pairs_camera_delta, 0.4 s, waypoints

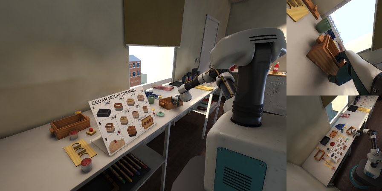R 302 79 1213, 18 64 75, -51 -59 63, 41, tips 15 19 125, 24 75 125, 6 75 126, -10 40 67, -22 39 60. Base. Camera 1399, 1 -94 -34

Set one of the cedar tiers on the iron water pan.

position x=+1 y=-1 z=+0 rotation rx=+0.7 ry=-0.2 rz=+0.0 grip=-13 thumb thumb_x=+0 thumb_y=+7 thumb_z=+0 index index_x=+0 index_y=-6 index_z=+0 middle middle_x=+0 middle_y=-7 middle_z=+0 ring ring_x=+0 ring_y=+0 ring_z=+0 little little_x=+0 little_y=+0 little_z=+0 | base forward=+0 left=+0 turn_left=+0.1
